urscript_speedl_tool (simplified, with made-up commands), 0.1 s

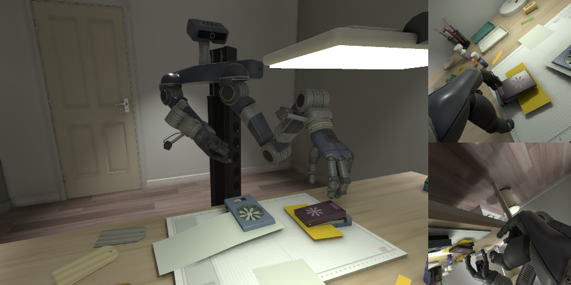R 31 190 684, 64 15 -76, 44 74 51, 16, tips 15 25 124, 15 69 126, 6 43 74, -10 40 66, -22 39 60. L 264 221 500, -7 100 -1, -15 0 99, 71, tips 15 -4 124, 24 -90 126, 6 -89 126, -10 -40 66, -22 -39 60. Camera 1024, -1 20 98, 100 3 0

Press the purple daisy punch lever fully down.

right: speedl(in_tool([0.000, 0.000, 0.000, 0.00, 0.00, 0.00]), a=5)
right: rq_move(213)
right: set_thumb([0.000, 0.000, 0.000])
right: set_index([0.000, 0.000, 0.000])
right: set_middle([0.000, 0.000, 0.000])
right: set_ring([0.000, 0.000, 0.000])
right: set_little([0.000, 0.000, 0.000])
left: speedl(in_tool([-0.004, 0.000, 0.045, 0.00, 0.00, 0.00]), a=5)
left: rq_move(69)
left: set_thumb([0.000, 0.000, 0.000])
left: set_index([0.000, 0.000, 0.000])
left: set_middle([0.000, 0.000, 0.000])
left: set_ring([0.000, 0.000, 0.000])
left: set_little([0.000, 0.000, 0.000])
